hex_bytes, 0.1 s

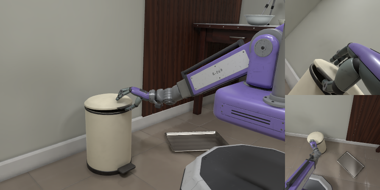R -85 397 1168, -76 64 8, -64 -77 7, 50, tips 15 15 122, 21 80 123, 4 80 123, -12 81 120, -28 82 106. Camera 787, 1 29 96, 100 -3 0

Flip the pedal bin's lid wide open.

7C98FB77C8657F680C762800800800800800800800800800800800800800800800
